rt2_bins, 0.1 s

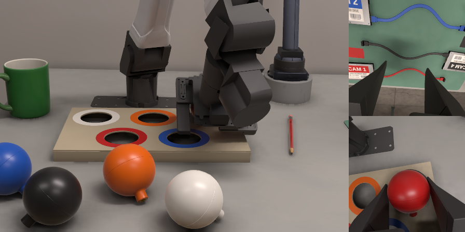R 186 -173 40, -59 -5 -81, -7 100 -1, 75. L 399 295 120, -3 3 -100, 8 100 3, 75. Camera 1077 -225 354, -94 -1 -35, -2 100 2

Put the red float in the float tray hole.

0 128 128 128 128 128 128 25 128 128 128 128 128 128 0
